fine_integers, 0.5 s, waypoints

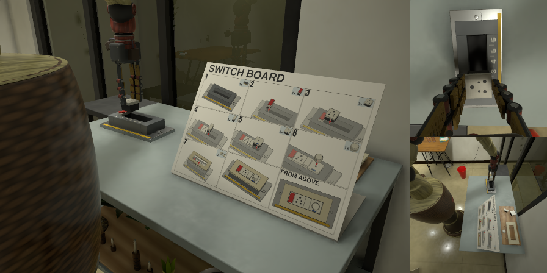R 686 220 114, -1 0 -100, -98 18 1, 45. Base. Camera -180 -470 399, 84 40 -37, 42 -91 0
68572,22043,11372,20089,-24070,-35,4455,0,0,0

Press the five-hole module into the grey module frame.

68585,21958,10478,20089,-24073,-39,3472,3,-8,1
